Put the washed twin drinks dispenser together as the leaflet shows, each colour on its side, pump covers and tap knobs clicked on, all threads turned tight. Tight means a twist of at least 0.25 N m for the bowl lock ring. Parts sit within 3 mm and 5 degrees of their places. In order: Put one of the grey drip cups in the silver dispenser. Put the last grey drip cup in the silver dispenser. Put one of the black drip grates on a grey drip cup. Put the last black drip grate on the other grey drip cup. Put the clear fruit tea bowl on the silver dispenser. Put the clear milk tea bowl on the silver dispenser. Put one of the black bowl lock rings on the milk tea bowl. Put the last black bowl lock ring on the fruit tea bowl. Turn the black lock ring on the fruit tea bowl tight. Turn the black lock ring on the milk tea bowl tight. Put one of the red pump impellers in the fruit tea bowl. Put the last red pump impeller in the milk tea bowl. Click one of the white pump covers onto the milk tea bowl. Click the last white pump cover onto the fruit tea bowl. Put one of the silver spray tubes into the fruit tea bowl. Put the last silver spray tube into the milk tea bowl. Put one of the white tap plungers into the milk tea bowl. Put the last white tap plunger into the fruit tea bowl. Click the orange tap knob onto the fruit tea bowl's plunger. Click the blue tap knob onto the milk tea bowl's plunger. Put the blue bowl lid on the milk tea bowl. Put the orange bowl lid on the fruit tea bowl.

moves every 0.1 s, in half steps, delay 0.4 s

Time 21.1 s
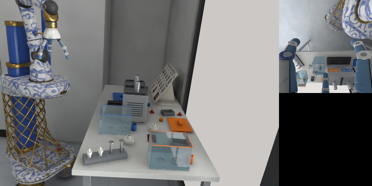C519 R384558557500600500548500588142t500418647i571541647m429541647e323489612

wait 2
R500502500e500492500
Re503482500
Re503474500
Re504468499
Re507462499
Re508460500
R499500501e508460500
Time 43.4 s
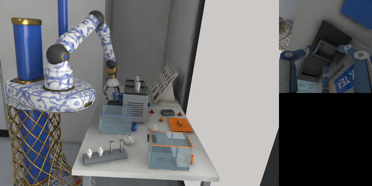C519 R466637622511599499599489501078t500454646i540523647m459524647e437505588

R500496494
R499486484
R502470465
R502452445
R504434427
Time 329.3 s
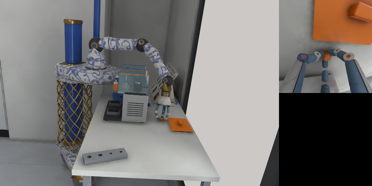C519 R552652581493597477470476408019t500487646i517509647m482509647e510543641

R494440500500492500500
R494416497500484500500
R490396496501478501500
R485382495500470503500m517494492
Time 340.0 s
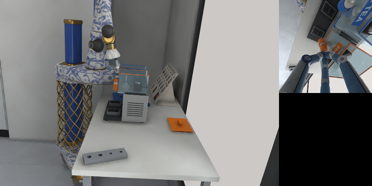C519 R472578583524597501597476504000t500493647i505503647m493503648e434469644

R501496499t500507496i491494494m510495494
Rt500503498i496496497m505498497
hold
hold
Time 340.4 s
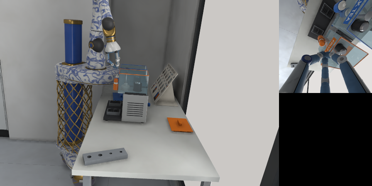C519 R472570583524597501597476504000t500493647i504503647m493503647e431468647

hold
R507498502500504500500t500500499i500499498m501500498
R518494505500512500500t500482501i517508501m485509501
R541486508500524500500t500465501i535519501m467519501
R563480514500538500500t500464500i538521500m464521500
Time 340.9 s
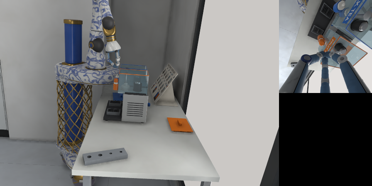C519 R472570583524597501597476504000t500492647i505503647m493503647e431468647

R582480524500550500500t500473498
R591482534499560499500t500487498i513508498
R590488544499566499500i504503499m496503499
R583496551501566499500
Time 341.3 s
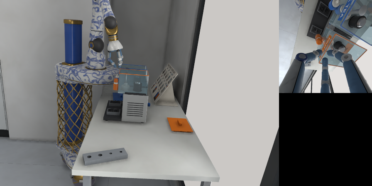C519 R478568584524597498597476490047t500467649i527514649m473514649e430468649

R571498559501566499500
R564498566499566499500t500501500
R555496575499566499500
R549496583501568499500
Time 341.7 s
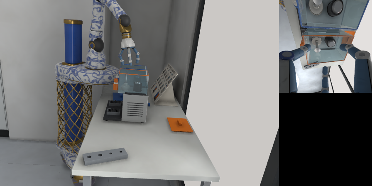C519 R497565592520597487583476450088t500448647i545525647m455525647e433468650

R544496588501568499500
R537498593500566500500
R531502598500566500500
R531508601500566497500
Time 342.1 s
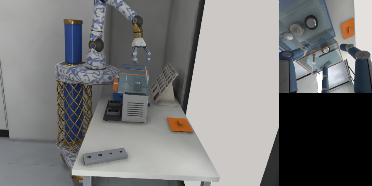C519 R510564607512597479549476416088t500448647i545525647m455525647e437468652

R529520600501566499500
R528536592500564500500
R528560578500558500500
R529582561501552499500
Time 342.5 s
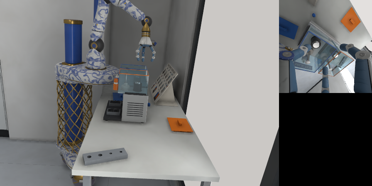C519 R517564628500597475503475403087t500449647i545525647m455525647e445470654

R528602534501540499500
R525616512501528499500
R524622496501520499500
R521624488500518497500
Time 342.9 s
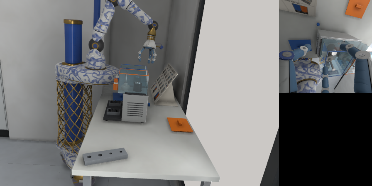C519 R523574647490597477460475412087t500449647i545525647m455525647e461475658

R519626482500518497500
R520622481500516497500
R516612479500516497500
R514598480500518497500
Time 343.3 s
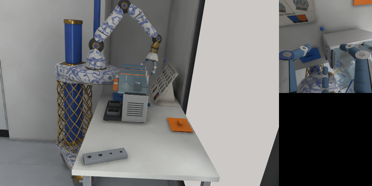C519 R529599650485597480443475422087t500449647i545525647m455525647e480486660

R512570483500514497500
R507548485500510497500
R503528489
R503512492
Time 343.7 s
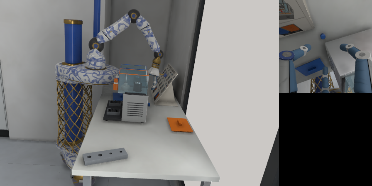C519 R533625646482597482433475430087t500449647i545525647m455525647e495502660

R500502494
hold
hold
R500500500500502500500
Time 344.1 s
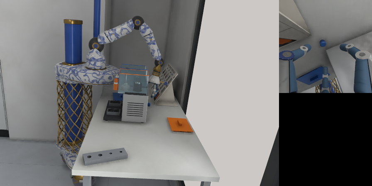C519 R534634644482597484428475435087t500449647i545525647m455525647e499508659

hold
R500500500500500500500
hold
hold
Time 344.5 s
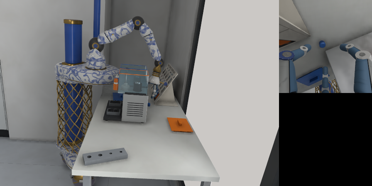C519 R534634643482597484428476435087t500449647i545525647m455525647e499508659

R500510500t500506500i495498500m505498500
R500524500t500511500i490495500m510495500
R501546501t500512500i490494500m510495500
R501562501t500512500i490494500m511494500
R501560501500498500500t500512500i489494500m511494500
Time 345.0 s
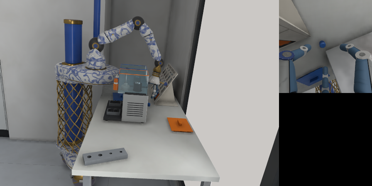C519 R534635643482597484428476435085t500450647i544525647m456525647e499508659

R500550503t500512500i489494500m511494500
R499532501t500512500i489494500m511494500
R500518500t500512500i489494500m511493500
R500508500t500512500i489494500m511493500
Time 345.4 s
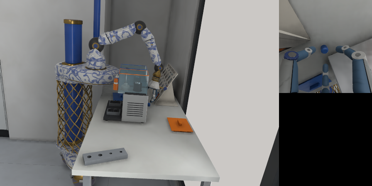C519 R535647644482597484428475435055t500466647i532518647m469518647e504517659

Rt500512500i489493500m512493500
Rt500500499i498499498m503499498
Rt500501497i493497495m507497495
Rt500505495i488494492m512494492
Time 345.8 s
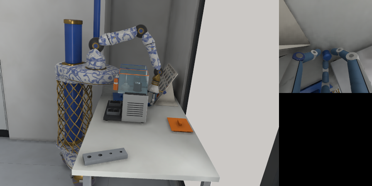C519 R535652644482597484428476435026t500481647i519511647m481511647e505521660

Rt500508496i486493493m514493493
Rt500507497i487494494m513495493
Ri487495494
hold
